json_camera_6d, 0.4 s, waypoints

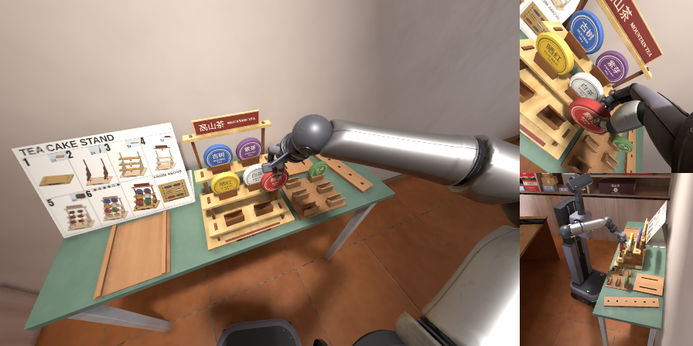R 45 -4 489, 0 70 71, -35 -66 66, 12, tips 13 27 104, 20 52 105, 5 52 105, -8 36 47. Base. Head -5 45. Camera 560, 0 -71 -71
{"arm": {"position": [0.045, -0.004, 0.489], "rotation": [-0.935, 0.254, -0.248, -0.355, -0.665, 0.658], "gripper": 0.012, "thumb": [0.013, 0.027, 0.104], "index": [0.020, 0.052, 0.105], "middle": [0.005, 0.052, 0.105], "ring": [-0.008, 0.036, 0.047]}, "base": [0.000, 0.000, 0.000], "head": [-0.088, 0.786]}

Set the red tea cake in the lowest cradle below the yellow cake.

{"arm": {"position": [-0.074, 0.053, 0.466], "rotation": [-0.928, 0.266, -0.261, -0.373, -0.658, 0.655], "gripper": 0.000, "thumb": [0.014, 0.042, 0.100], "index": [0.019, 0.045, 0.103], "middle": [0.005, 0.045, 0.103], "ring": [-0.008, 0.036, 0.047]}, "base": [0.000, 0.000, 0.000], "head": [-0.089, 0.786]}
